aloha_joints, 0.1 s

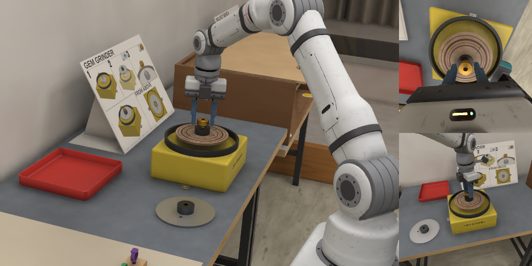R joints 33 41 79 0 60 -148, 590 -344 977, 0 0 -100, -91 -41 0, 41. Torso joints 504. Camera -98 1123 1597, 40 -84 -38, -89 -45 7
[0.577, 0.715, 1.375, 0.002, 1.049, -2.576, 0.37, 0.504]

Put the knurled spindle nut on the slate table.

[0.576, 0.715, 1.376, 0.001, 1.048, -2.034, 0.37, 0.504]
